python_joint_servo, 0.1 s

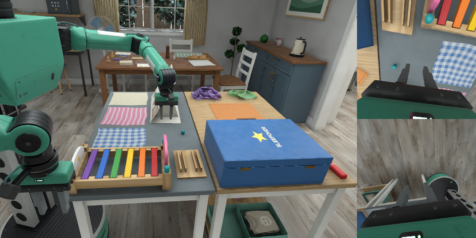R joints 92 74 -100 108 -92 82 -74, 520 -441 239, 0 -1 -100, -95 -32 1, 40. L joints 82 42 -98 94 -97 78 -20, 614 233 162, 0 1 -100, -95 -31 0, 36. Torso joints 722. Base. Camera 872 -750 688, -17 87 -47, 98 21 4
right.servo_j([1.599, 1.284, -1.744, 1.878, -1.614, 1.433, -1.297])
right.gripper.move(0.040)
left.servo_j([1.431, 0.741, -1.707, 1.636, -1.696, 1.355, -0.344])
left.gripper.move(0.036)
torso.move(0.722)
base.move(0.000, 0.000, 0.000)

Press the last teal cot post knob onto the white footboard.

left.servo_j([1.416, 0.746, -1.699, 1.506, -1.682, 1.336, -0.478])
